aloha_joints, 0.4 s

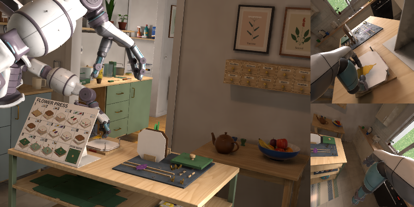R joints 96 105 -40 124 -79 88 -157, 392 -514 533, 1 -1 -100, 100 0 1, 119, tips 21 -14 152, 30 130 154, 6 130 155. L joints 98 83 -106 115 93 -34 -23, 545 380 58, 0 0 -100, -67 74 0, 19, tips 25 -31 133, 26 -84 135, 9 -55 81. Torso joints 532. Base. Camera 69 -1783 687, 34 92 -18, 94 -33 8
[1.704, 1.448, -1.853, 2.009, 1.630, -0.592, -0.410, 0.16, 0.025, -0.031, 0.133, 0.026, -0.084, 0.135, 0.009, -0.055, 0.081, 1.672, 1.836, -0.695, 2.167, -1.375, 1.531, -2.732, 1.00, 0.021, -0.014, 0.152, 0.030, 0.130, 0.154, 0.006, 0.130, 0.155, 0.532, 0.000, 0.000, 0.000]

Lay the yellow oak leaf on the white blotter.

[1.679, 1.438, -1.858, 1.998, 1.615, -0.567, -0.408, 0.03, 0.024, -0.034, 0.132, 0.026, -0.080, 0.134, 0.009, -0.056, 0.081, 1.671, 1.835, -0.695, 2.167, -1.375, 1.531, -2.732, 1.00, 0.021, -0.014, 0.152, 0.030, 0.130, 0.154, 0.006, 0.130, 0.155, 0.532, 0.000, 0.000, 0.000]
